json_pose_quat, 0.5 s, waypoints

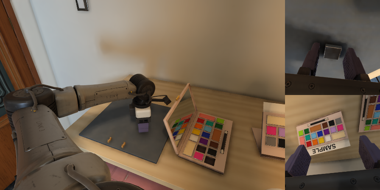R 515 -52 1088, 0 0 -100, 0 100 0, 94. L 488 411 811, 0 0 -100, -86 -50 0, 47. Base. Camera 11 182 1290, 76 36 -54, 41 -91 -3
{"right": {"position": [0.515, -0.052, 1.088], "rotation": [0.000, 0.000, -1.000, 0.000], "gripper": 0.094}, "left": {"position": [0.488, 0.411, 0.811], "rotation": [0.000, -0.867, 0.498, 0.002], "gripper": 0.047}, "base": [0.000, 0.000, 0.000]}

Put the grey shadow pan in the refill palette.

{"right": {"position": [0.515, -0.051, 1.088]}, "left": {"position": [0.488, 0.411, 0.806], "rotation": [0.001, -0.867, 0.499, 0.001], "gripper": 0.000}}
